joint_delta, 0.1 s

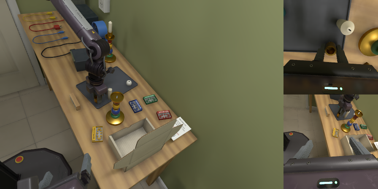R joints -14 46 3 105 -76 10 162, 354 -192 211, 10 82 -57, 91 16 38, 103. L joints 59 34 -101 75 -55 -18 -23, 448 191 32, 0 0 -100, 49 -87 0, 29. Torso joints 930. Base. Camera 434 -367 713, 27 61 -74, 96 -22 17

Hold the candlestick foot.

R488495490518536484527500 L509511506523485497513494 B500500500
